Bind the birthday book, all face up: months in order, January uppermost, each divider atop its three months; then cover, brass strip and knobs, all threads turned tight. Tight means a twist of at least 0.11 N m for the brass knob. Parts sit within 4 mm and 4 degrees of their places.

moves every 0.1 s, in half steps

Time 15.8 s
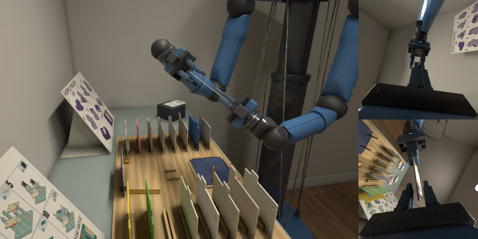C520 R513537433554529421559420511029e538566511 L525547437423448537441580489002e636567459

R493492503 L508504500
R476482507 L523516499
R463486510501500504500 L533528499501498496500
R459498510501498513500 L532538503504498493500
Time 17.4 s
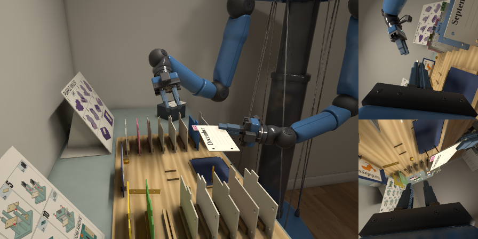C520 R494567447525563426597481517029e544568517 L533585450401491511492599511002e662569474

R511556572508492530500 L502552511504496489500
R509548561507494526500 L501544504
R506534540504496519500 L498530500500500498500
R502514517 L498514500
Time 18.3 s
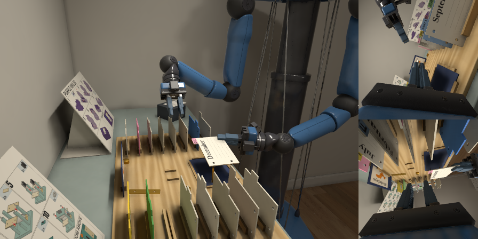C520 R496578461515570430598500521029e557570523 L533596451400496509498599513002e661569474

R496526520 L500504498
R493542531 L500508498
R491552541 L500510500
R491556541 L500510500
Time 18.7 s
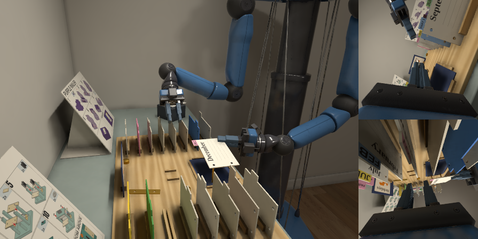C520 R494588468515570430598500521029e560570524 L533598451400496509498599513002e661570473

R493554533 L500508500
R495546522 L500506500
R497536514
R498524508
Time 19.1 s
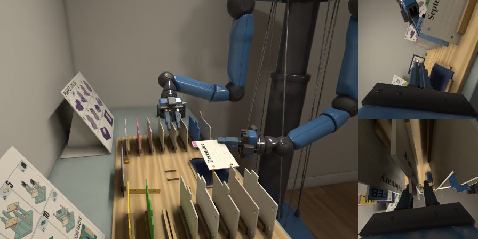C520 R493597473515570430598500521029e562570524 L533599451400496509498599513002e660570473

hold
hold
hold
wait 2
R500498498
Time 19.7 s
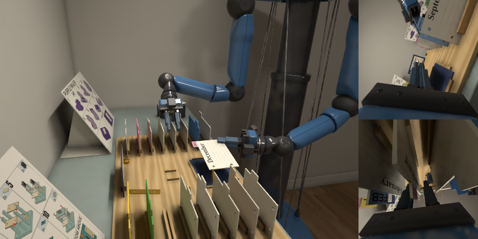C520 R493598473515570430598500521029e563570524 L533599451400496509498599513002e660570473

hold
hold
hold
R502500500500500500472 L500502500
L500504500
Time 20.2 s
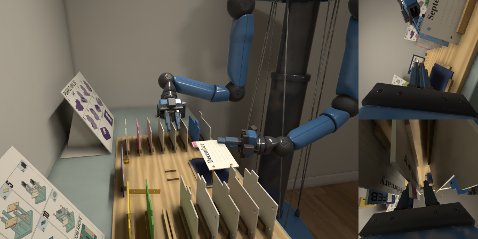C520 R493598473515570430598500521029e563570524 L533599451400496509498599513002e660570473

L500510500
L500516500
L500534500
L500546500
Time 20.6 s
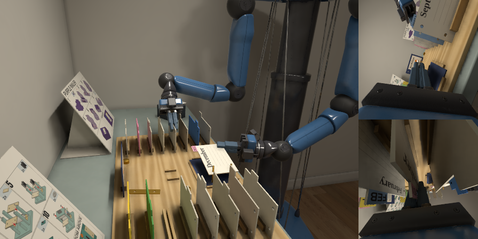C520 R493598473515570430598500521006e563570524 L533605451400496509497599513002e658570472

L500542500
L500528500
L500514502
L500504500
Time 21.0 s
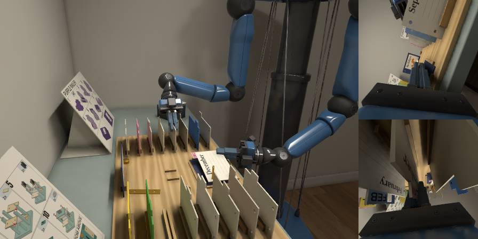C520 R493598473515570430598500521006e563570524 L533610451400496509498599513002e655570471

L500500500
hold
L500498500500500500514
hold
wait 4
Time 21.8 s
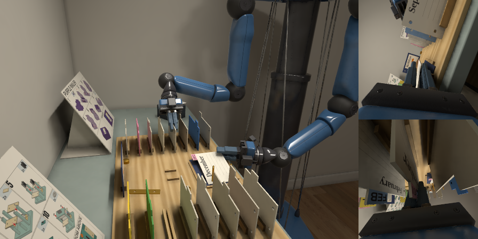C520 R493598473515570430598500521006e563570524 L533610451400496509498599513016e655570471

R500496500 L500500502
R500482500 L499500514
R498464498 L498500528
R501448488499502496500 L500498539
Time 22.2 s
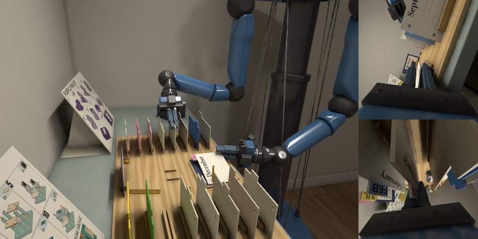C520 R493594472515570430598500521006e562570524 L533610454400496509498599513016e656570471

R499438475496506489500 L503496542
R498432454494508482500 L513486535500502502500
R495430438491510476500 L520470521497502505500
R495430429488512471500 L521452496494504511500
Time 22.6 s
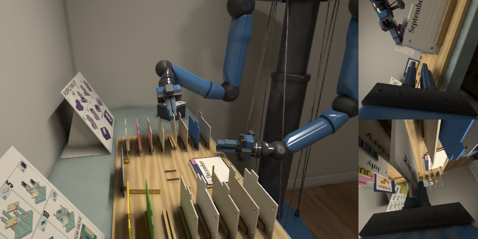C520 R493579463519565427598488515006e554570522 L535607461401495509496599512016e661570472

R495430427488514471500 L516436473492506519500
R496428425488514471500 L509424457489508524500
R496426425490514471500 L503418449486510526500
R501430429490512469500 L501418447484510527500
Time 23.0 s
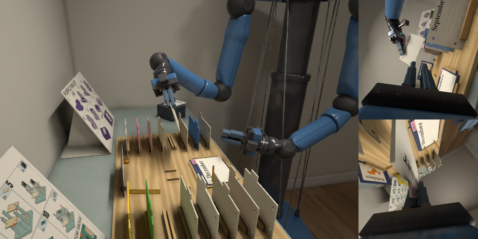C520 R492564447524554419594467507006e544568518 L538591453403480516480598504016e661570474

R511434429492508470500 L501420447483510529500
R525440430497502469500 L501418449485510530500
R539444431501496467500 L501418447486508528500
R547446432503492468500 L503420447486508528500
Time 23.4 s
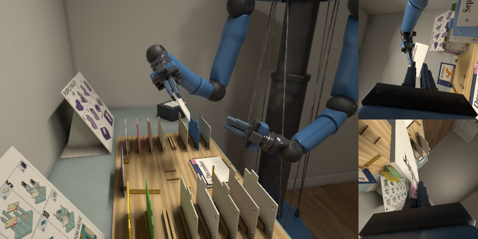C520 R497550431535545418584446506006e537566511 L538573441411463526460592495016e652570469

R551446433503490468500 L503422449486510528500
R553446434503490468500 L497426458486508526500
R550448437503492468500 L490434469489506520500
R545454444502492472500 L478448489495504513500
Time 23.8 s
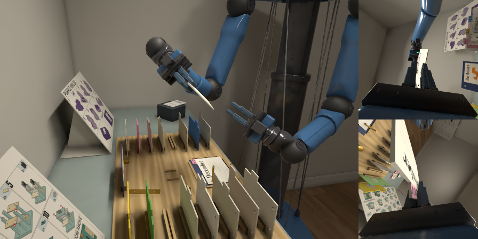C520 R508539416550537422568427509006e531562502 L537557432421450536443582489016e643569461

R536462457501494478500 L468460507499502506500
R520476476501496488500 L461468518
L461470520
L463474519
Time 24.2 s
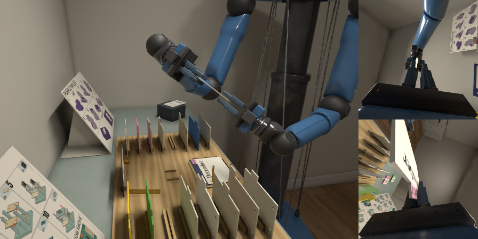C520 R513533410557532424559420511006e530560497 L529549435423448537441580490016e639568459

L470480514
L484490507
R502500500
hold
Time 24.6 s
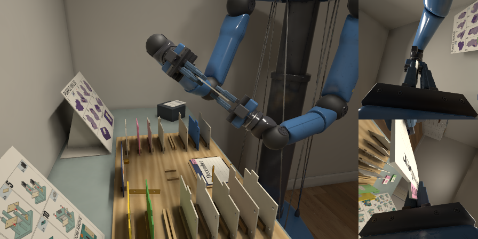C520 R513533410556532424559420511006e530560498 L525547436423448537441580489016e636567459

hold
hold
hold
hold
R498500502
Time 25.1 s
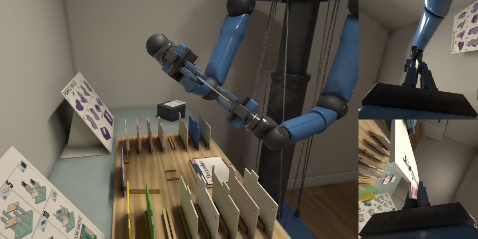C520 R513534410556532424560420511006e530560498 L525547436423448537441580489016e637567459

hold
R500500500
L500498502
hold
L500500500500500502484
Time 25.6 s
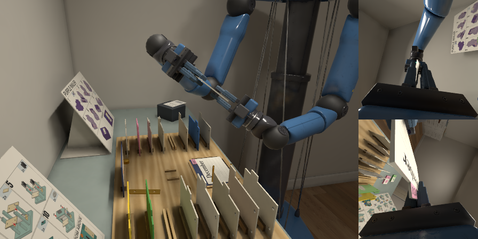C520 R513534410556532424560420511006e530560498 L525547437423448537441580489016e637567459

L502500500
hold
hold
hold
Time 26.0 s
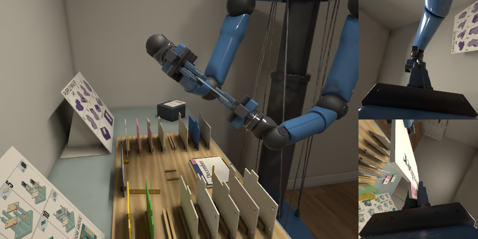C520 R513534410556532424560420511006e530560498 L525547437423448537441580489002e636567459

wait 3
R502498500500500500522
hold
hold
R500500500
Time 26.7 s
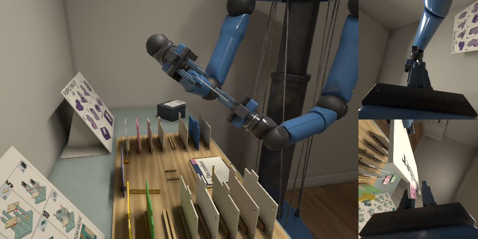C520 R513534410556532424560420511028e530560498 L525547437423448537441580489002e636567459

hold
hold
R491494504 L508506500
R476482509 L523516499
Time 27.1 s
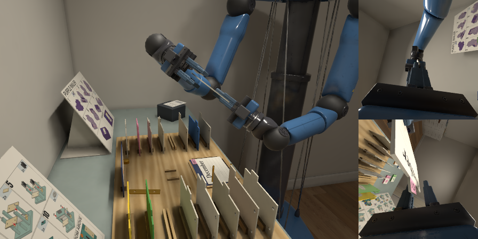C520 R511533411556532424559420511028e529560498 L527548436423448537441580489002e637567459

R469480510499500504500 L531528500501500496500
R470486506500498510500 L532538505504498493500
R480496500500498520500 L525544509507494485500
R491508494500498529500 L511550515511492480500
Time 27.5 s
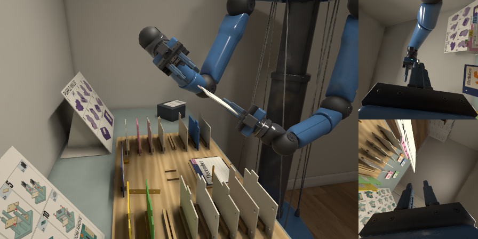C520 R506531411554537424568427512028e524557495 L532557438418453533448585491002e644569463

R501518488501496533500 L504552521513492476500
R506526483501496533500 L501554523514492474500
R509540475501496533500 L501554525514492472500
R513558466501496535500 L501554525514490472500
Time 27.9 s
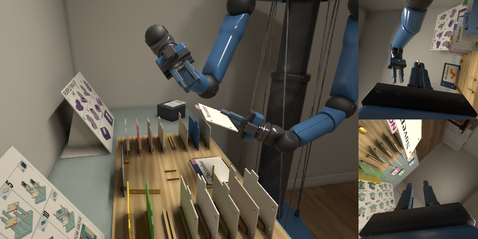C520 R507538406545551426583447514028e526557493 L532569443408468523467594498002e652570469

R517572459499496535500 L501554523514490474500
R520580455499496535500 L503556523514492474500
R520584453499496535500 L503556523514492472500
R521584451499498535500 L503554523514490474500
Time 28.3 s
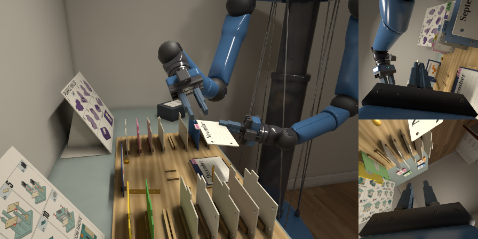C520 R511556396533560427594471518028e535560493 L533581448402485513486599507002e659570473

R521582451499498535500 L504556521511492478500
R520582453501496533500 L503554515510494482500
R518576457500496531500 L502552509506496489500
R516566463498498526500 L499544504
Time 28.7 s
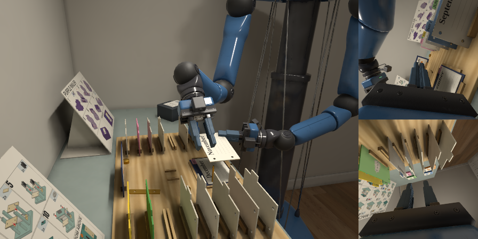C520 R516574386520566428598494521028e542562493 L534593451400496509497599513002e662569474

R512546474500500518500 L498530502500500498500
R504518489500500508500
hold
hold
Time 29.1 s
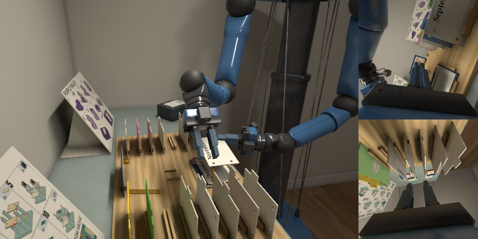C520 R517578384516568428598500521028e544563493 L533596451400496509497599513002e661569473

L502500500
R508500502 L502502500
R522500505 L502504500
R531500507 L500508500
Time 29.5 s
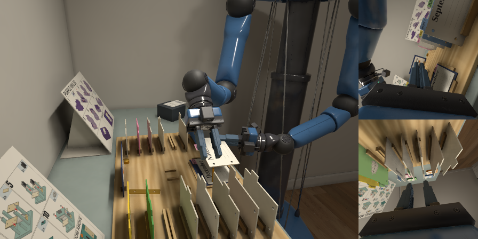C520 R520578384516568428598500521028e545563494 L533596451400496509497599513002e661569474

R533498507 L500510500
R525498505 L500508500
R512500503 L500508500
hold
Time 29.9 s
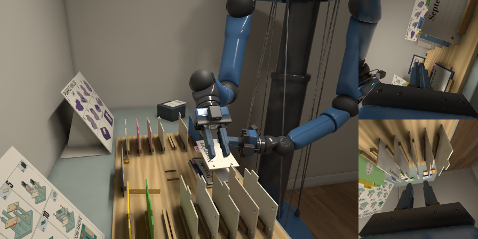C520 R524578385516567428598500521028e547564496 L534599451400496509497599513002e660570473

R500500500 L500502500
hold
hold
hold
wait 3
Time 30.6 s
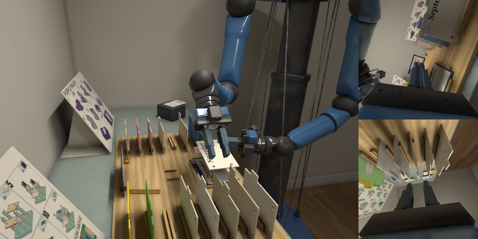C520 R524578385516568428598500521028e547564496 L533599451400496509497599513002e660570473

R500518500 L500502500
R500540500 L500504500
R500554500 L500508500
R500558500 L500516500
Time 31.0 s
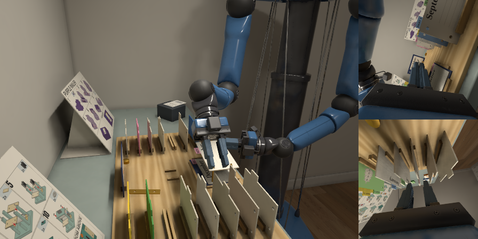C520 R524587385516568428598500521028e548565498 L533600451400496509497599513002e660570473

R500554502 L500534500
R500548502 L500546500
R500538500 L500542500
R500526500 L500528500
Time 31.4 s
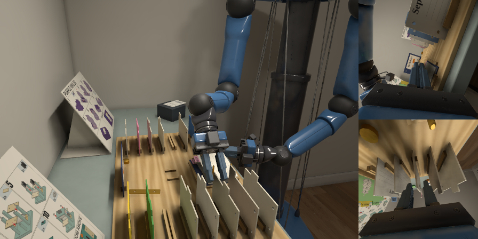C520 R524597385516567428598500521028e549566499 L533609451400496509497599513002e656570471

R500514500 L502514500
L500504500
hold
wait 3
R500498500500500500472 L502500500500500500514
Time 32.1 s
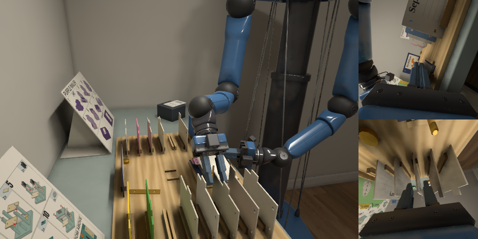C520 R524598385516568428598500521028e549566500 L533610451400496509497599513002e655570471

hold
L500498500
hold
hold
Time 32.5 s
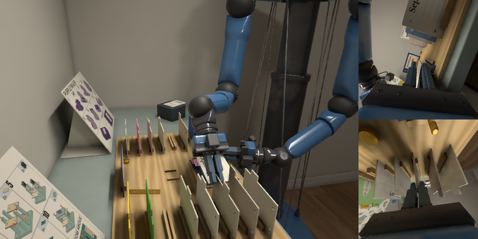C520 R524598385516568428598500521007e549566499 L533610451400496509497599513016e655570471

hold
hold
hold
R502482500 L499500516
R502462502 L499500533
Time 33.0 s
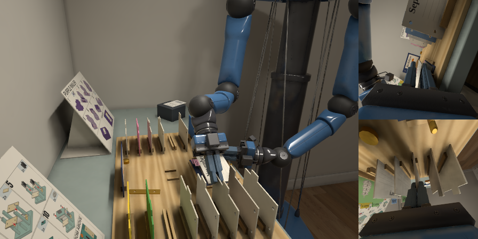C520 R524596385516568428598500521006e549566499 L533610452400496509498599513016e655570471

R497444514499502494500 L501498543
R494434527499502487500 L505494544
R490430545499502477500 L516478532497502503500
R485428558499504469500 L524458513494504509500
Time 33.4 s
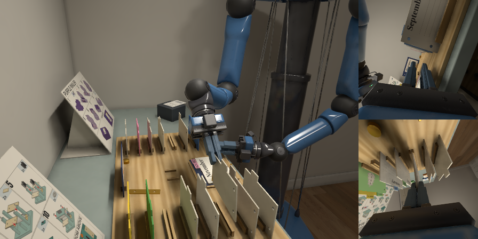C520 R523583391521565427598490519006e548566501 L535608460401495509497599512016e660570472

R484426566499504465500 L519438486493506515500
R485426568499504465500 L512422462489508522500
R483428568497504465500 L505414448486510528500
R484428566497504465500 L502412443483510531500
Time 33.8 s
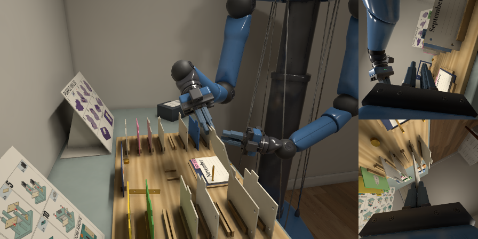C520 R519567406534557425593466516006e545567506 L538592454403481516482598505016e661569474

R485432562500504463500 L500410443483510531500
R487436559500504463500 L502410443483510531500
R488438555499504465500 L502410443485510532500
R489438553497504465500 L502412443485510532500
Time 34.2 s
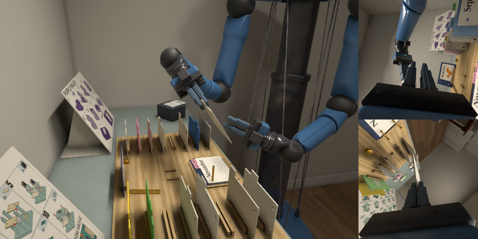C520 R516551421546545423579440513006e541566509 L538570439413460528456590494016e649570467

R489440553498504463500 L499416449485510530500
R487442552499504465500 L495422458486508526500
R488448546499504469500 L483436476490506518500
R492458537499504475500 L470452498496504511500
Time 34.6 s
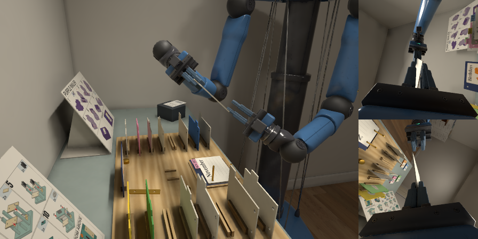C520 R513540430553533422564424511006e539566511 L537556432422450537443581489016e642568461

R496476520499502485500 L460460514
R499492506 L457466519
L461474518
L468478516
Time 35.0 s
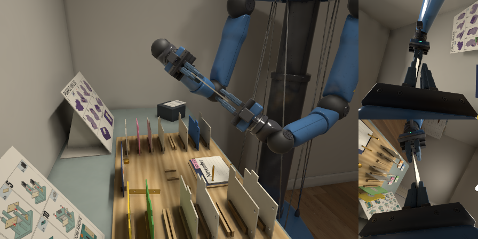C520 R513537433554529421559420511006e538566511 L528548435423448538441580490016e637567459

L482488508
L495496503
R502498500
hold
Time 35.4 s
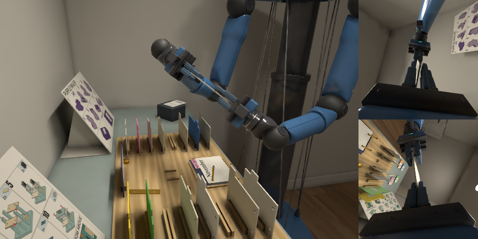C520 R513537433554529421559420511006e538566511 L525547436423448537441580490016e636567459

hold
hold
L500500500500500500484
hold
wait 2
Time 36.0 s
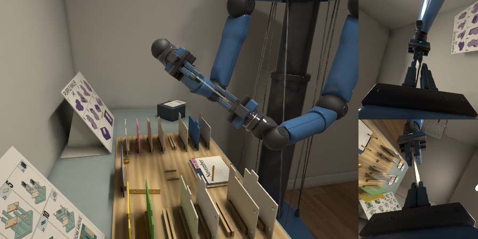C520 R513537433554529421559420511006e538566511 L525547436423448537441580490009e636567459

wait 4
R500500500500500500522
hold
hold
hold
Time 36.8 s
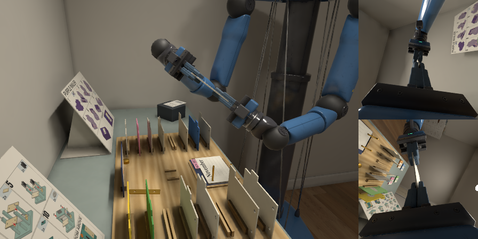C520 R513537433554529421559420511017e538566511 L525547436423448537441580490002e636567459

hold
hold
R491494502 L508504500
R476484507 L523516499
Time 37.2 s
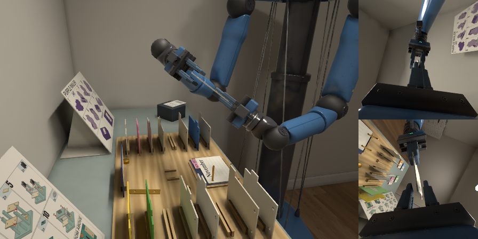C520 R512537433554529421559420511028e537566511 L526547436423448537441580490002e637567459

R461488510501500504500 L533528501501498496500
R449508509499498512500 L532538503504496493500
R443536506500498520500 L523546509507494487500
R442564502502498529500 L511550517511494480500
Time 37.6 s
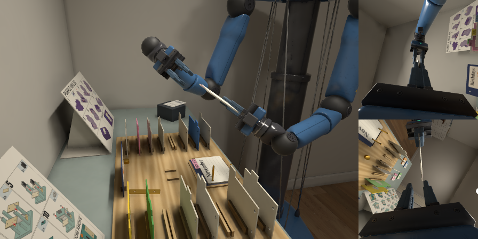C520 R502539435552534422566426512028e531564510 L532555437419452534446584490002e644569463

R443580498501498533500 L504552521514492474500
R443584500501498535500 L501554523514490472500
R443578506503498535500 L501554525514492474500
R445564517503496535500 L501554525514492474500
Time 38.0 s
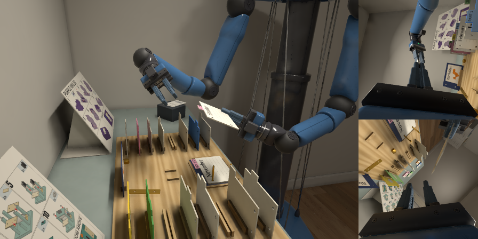C520 R489556435544547423582445513028e529563510 L533567442409466524464593497002e652570469

R445552527503496535500 L501556523514490472500
R445544535505496536500 L503556523514490472500
R447540538505494536500 L503554523514492474500
R447538538505494536500 L503554523514492474500
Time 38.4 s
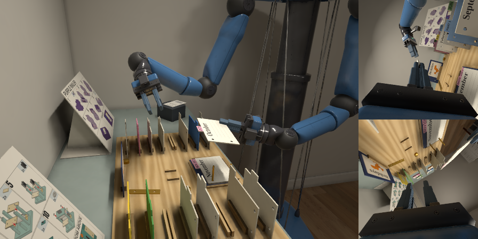C520 R477567442533559426593468516028e527563511 L533579447403483515484599506002e660570473

R447538538505494534500 L504556521513492478500
R446536540505494534500 L502554517510494484500
R449534536505494532500 L502552511504496489500
R457530530504496528500 L501544504501498494500
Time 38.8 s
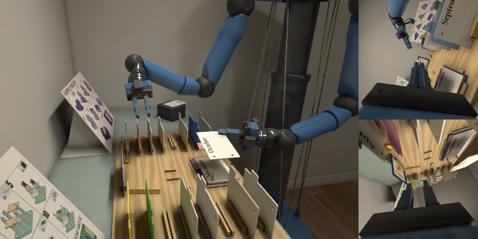C520 R465575451520568429598491520028e526562513 L534592451401495509497599512002e663569474

R471520520502498519500 L500530500
R488508510502500509500
hold
hold
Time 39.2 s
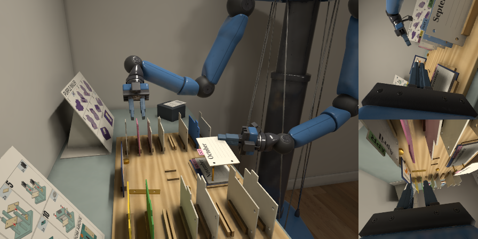C520 R461578453515570431598500521028e526562514 L533595451400496509497599513002e661569474

hold
hold
R497518514 L498500500
R494536527
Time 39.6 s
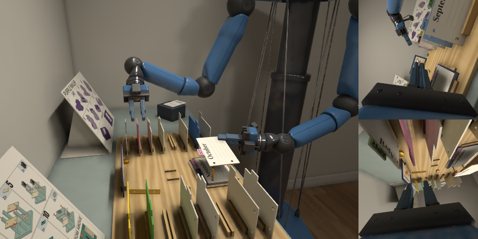C520 R461581455515571431598500521028e526563515 L533595451400496509497599513002e661569474

R492548537 L498502502
R491556543 L500506502
R492556539 L500510500
R494550527 L500512500
